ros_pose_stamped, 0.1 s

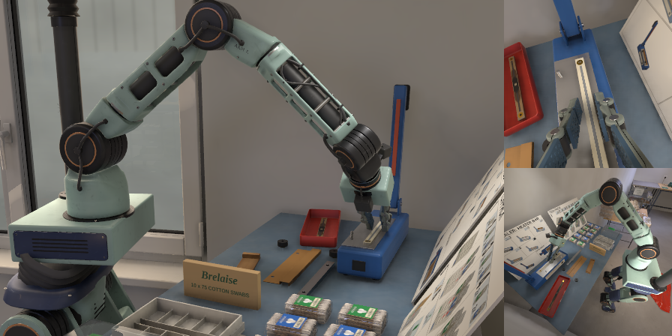R 629 122 91, 21 67 -72, 95 -30 0, 23. Base. Camera 512 -1081 463, -13 97 -20, 99 13 -1
pose: {position: {x: 0.6290, y: 0.1218, z: 0.0907}, orientation: {x: -0.748, y: -0.546, z: -0.305, w: 0.223}}
gripper: {position: 0.0226}
base: {forward: 0.0000, left: 0.0000, turn_left: 0.000}

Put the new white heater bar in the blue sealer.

pose: {position: {x: 0.6291, y: 0.1218, z: 0.0904}, orientation: {x: -0.748, y: -0.546, z: -0.304, w: 0.223}}
gripper: {position: 0.0255}
base: {forward: -0.0001, left: -0.0002, turn_left: 0.000}
